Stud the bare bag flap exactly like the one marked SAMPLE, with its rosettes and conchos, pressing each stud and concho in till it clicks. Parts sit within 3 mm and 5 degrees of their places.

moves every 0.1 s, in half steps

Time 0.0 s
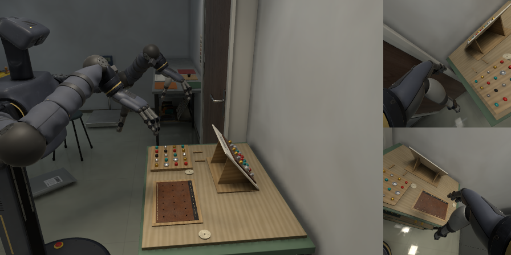C523 R457589461500600500600500497096t515488623i521606624m504606625r487607622l472604602e410567389 L482594565500600500400500503096t515512623i521394624m504394625r487393622l472396602e414587619

hold
R500494500 L500494500
R500482500e500482500 L500482500e500482500
R500466500e500466500 L500466500e500466500
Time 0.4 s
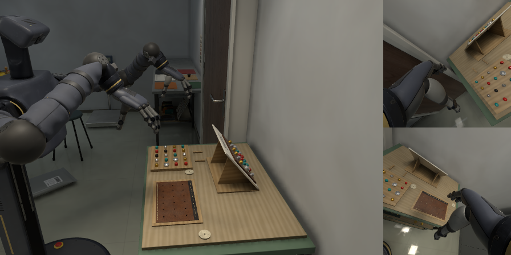C523 R458586461500600500600500497096t515488623i521606624m504606625r487607622l472604602e410566389 L482591565500600500400500503096t515512623i521394624m504394625r487393622l472396602e414586619

R498454501e500456500 L498454501e500456500
R498450501e501456502 L498450501e503456497
R500454500e501458502 L500454500e503458497
R500462500e500462500 L500462500e500462500
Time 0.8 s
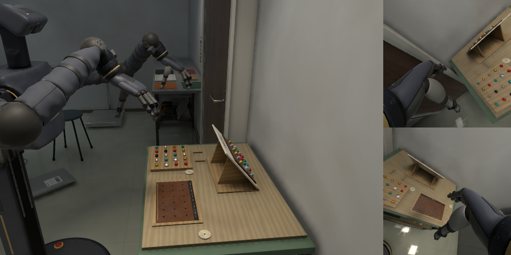C523 R457576461500600500600500497096t515488623i521606624m504606625r487607622l472604602e410556389 L482581565500600500400500503096t515512623i521394624m504394625r487393622l472396602e415576619

R500464500e500464500 L500464500e500462500
R500466500e500466500 L500466500e500466500
R500466500e500466500 L500466500e500466500
R500468500e499466498 L500468500e498466501
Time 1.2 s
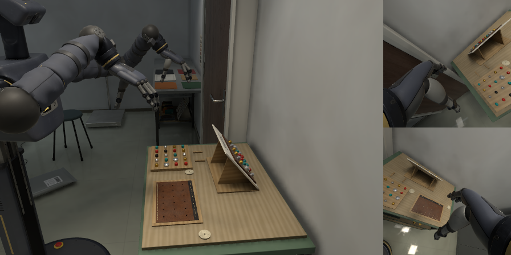C523 R457569461500600500600500497096t515488623i521606624m504606625r487607622l472604602e410549389 L482573565500600500400500503096t515512623i521394624m504394625r487393622l472396602e415569619

R500478500e499470496 L500478500e495470504
hold
hold
R500500500
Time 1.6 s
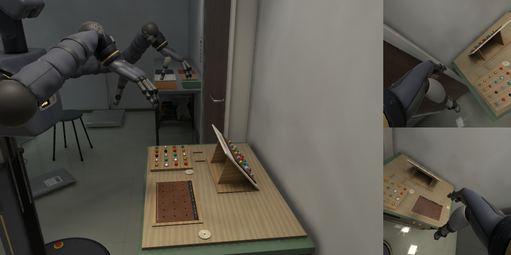C523 R457567461500600500600500497096t515488623i521606624m504606625r487607622l472604602e410545389 L482572565500600500400500503096t515512623i521394624m504394625r487393622l472396602e414565619

hold
hold
B502500497
B509500484
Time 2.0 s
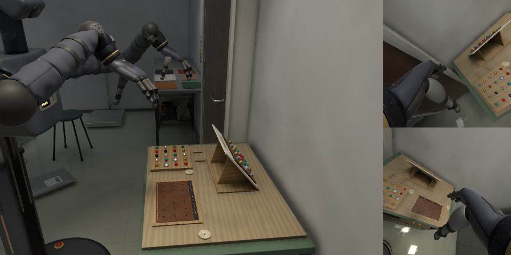C523 R457567461500600500600500496096t515488623i521606624m504606625r487607622l472604602e410545389 L483571564500600500400500504096t515512623i521394624m504394625r487393622l472396602e415565619

B519499466
R506504493 L508502493 B527499452
B530499450
B526499456
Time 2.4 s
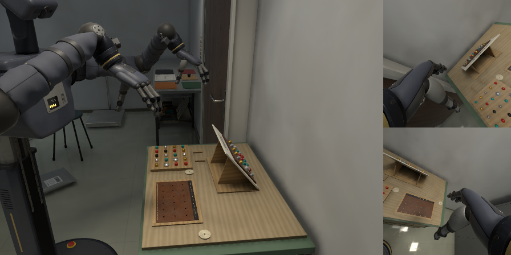C523 R463567443500600500598500483096t515488623i521606624m504606625r487607622l472604602e405545379 L502572542500600500402500517096t515512623i521394624m504394625r487393622l472396602e439565608

B517499470
hold
R489492510 L487494511
hold
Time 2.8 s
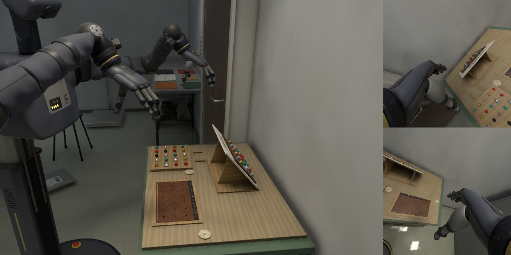C523 R462566439500600500598500479096t515488623i521606624m504606625r487607622l472604602e402545376 L505571537500600500402500521096t515512623i521394624m504394625r487393622l472396602e448565602

hold
hold
hold
hold
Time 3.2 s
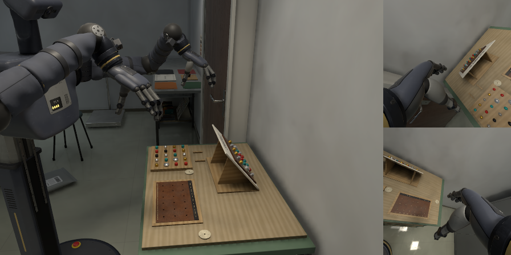C523 R463567439500600500598500479096t515488623i521606624m504606625r487607622l472604602e403545376 L506572536500600500402500521096t515512623i521394624m504394625r487393622l472396602e448565602

hold
hold
hold
hold
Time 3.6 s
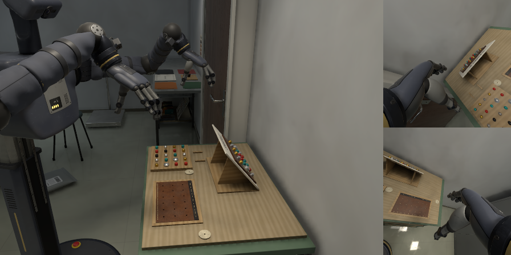C523 R463567439500600500598500479096t515488623i521606624m504606625r487607622l472604602e403545376 L505571537500600500402500521096t515512623i521394624m504394625r487393622l472396602e448565602

Li499500500m500513500r500505501
Li497500500m500539491r500528499l501515506
Li495500500m501556468r501560478l505546502
Li495500500m502545454r502558452l507563477
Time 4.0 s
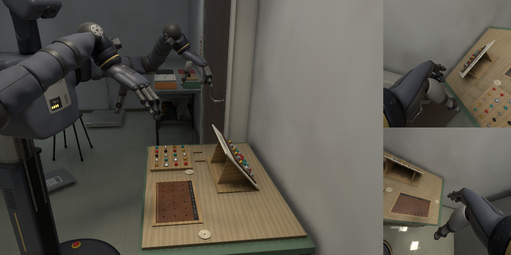C523 R462567439500600500598500479096t515488623i521606624m504606625r487607622l472604602e403545376 L505571537500600500402500521077t515512623i517395624m505445604r486443610l474430608e448565602

Lm502521461r504532448l506545454
Ll503516461
Ll501501482
Ll500499493
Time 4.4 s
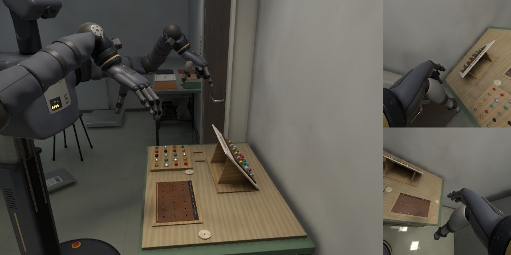C523 R463567439500600500598500479096t515488623i521606624m504606625r487607622l472604602e403545376 L505571536500600500402500521072t515512623i515395624m506456575r490460567l478461564e448565602

hold
hold
hold
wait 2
L502502499500494500500t500495502i500511502
